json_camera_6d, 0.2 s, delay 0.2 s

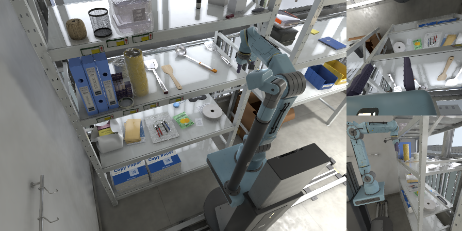R 362 -246 1186, -2 68 74, -91 30 -30, 72. Base. Camera 2036, 0 -69 -72
{"arm": {"position": [0.362, -0.246, 1.186], "rotation": [0.423, 0.671, -0.609, -0.906, 0.302, -0.297], "gripper": 0.072}, "base": [0.000, 0.000, 0.000]}

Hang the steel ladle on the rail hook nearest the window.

{"arm": {"position": [0.338, -0.228, 1.279], "rotation": [0.516, 0.656, -0.551, -0.856, 0.369, -0.362], "gripper": 0.072}, "base": [0.000, 0.000, 0.000]}
